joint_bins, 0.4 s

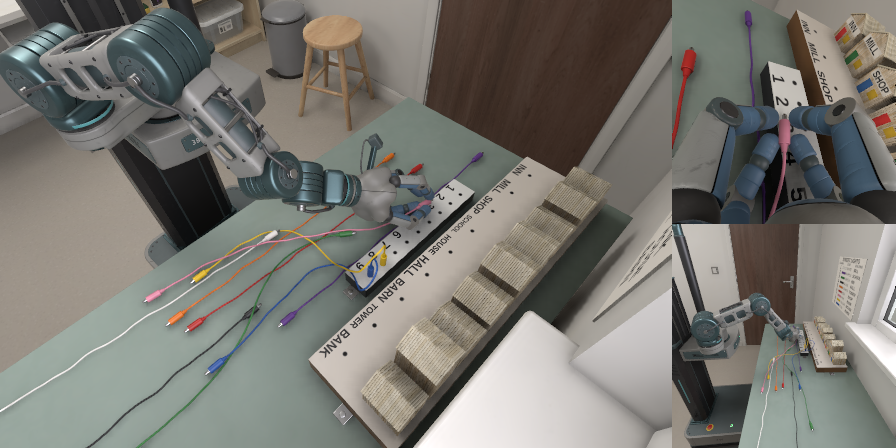R joints 77 -96 67 86 -37 -24 63, 596 205 786, 48 74 -47, 78 -60 -15, 22, tips 0 -20 157, 20 0 157, 0 20 157, -20 0 157. Torso joints 553. Camera 841 -270 1404, -43 41 -80, 74 68 -5

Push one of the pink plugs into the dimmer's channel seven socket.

128 130 130 126 124 129 125 0 128 142 121 109 128 117 128 108 116 148 128 117 128
